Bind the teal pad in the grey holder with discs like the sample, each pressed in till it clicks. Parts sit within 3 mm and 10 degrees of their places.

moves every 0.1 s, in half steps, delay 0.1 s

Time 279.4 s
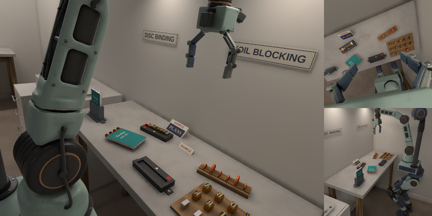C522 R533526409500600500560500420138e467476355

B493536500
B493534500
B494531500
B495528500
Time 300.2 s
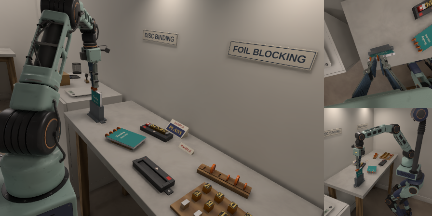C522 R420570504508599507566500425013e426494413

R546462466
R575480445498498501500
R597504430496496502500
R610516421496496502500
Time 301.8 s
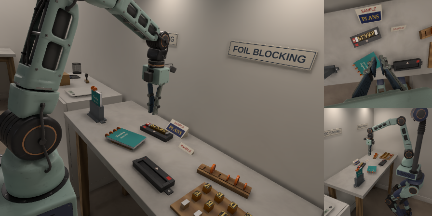C522 R508579440503600503575500434013e448478379

R608518422498494501500
R608520420
R608518420497496499500
R608518420497496499500
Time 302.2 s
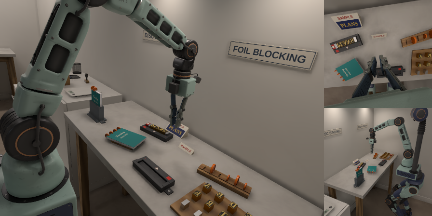C522 R529583425502600502577500436013e459481379

R608520422498496501500
R610520421498496501500
R608518422497494499500
R606520421
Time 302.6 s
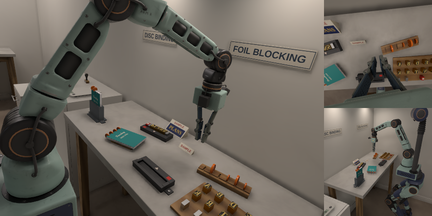C522 R555587406500600501580500440013e474489379

R603526424499496498500
R585546438
R566562454499498498500
R533556477
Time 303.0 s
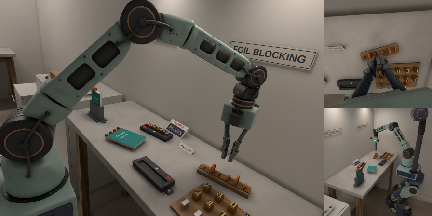C522 R571596394500600500581501441013e490500376

R511538495499500498500
R500520500
hold
hold
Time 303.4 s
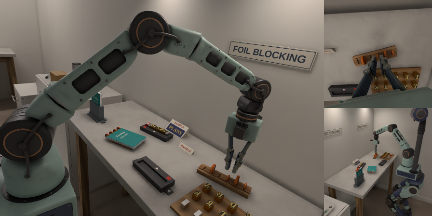C522 R573602393500600500581500441013e492502376

hold
hold
R498516501
R497532499
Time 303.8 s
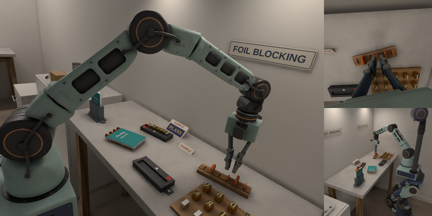C522 R573603394500600500581500441013e492502376

R497540499
R499536498
R500524500
R500514500500500500487
